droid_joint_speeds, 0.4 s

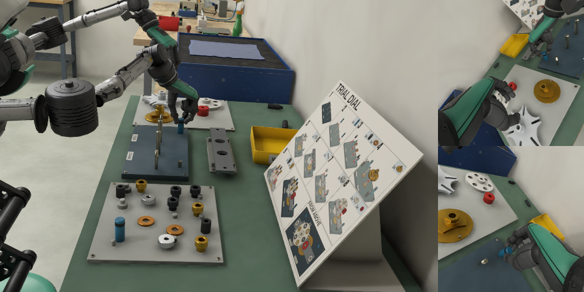R joints 109 3 -82 72 65 -71 46, 607 154 53, -1 2 -100, 89 45 0, 10, tips 15 34 124, 25 59 126, 6 59 125, -10 41 58, -21 40 52. L joints 128 81 -89 97 102 -75 -9, 544 385 138, 0 0 -100, -89 45 0, 35, tips 15 -21 124, 23 -72 125, 6 -72 125, -10 -40 66, -22 -39 60. Torso joints 135. Base. Camera 576 -1062 505, 11 91 -40, 99 -8 9

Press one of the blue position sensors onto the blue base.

[0.00, 0.00, 0.00, -0.01, 0.00, 0.00, 0.00, 0.83, -0.003, -0.026, 0.006, 0.001, 0.019, 0.003, 0.001, 0.016, 0.003, 0.000, 0.000, 0.000, 0.000, 0.000, 0.000, 0.00, 0.00, 0.00, -0.01, 0.00, 0.00, 0.00, 0.63, 0.000, 0.000, 0.000, 0.000, 0.000, 0.000, 0.000, 0.000, 0.000, 0.000, 0.000, 0.000, 0.000, 0.000, 0.000, 0.000, 0.000, 0.000, 0.000]
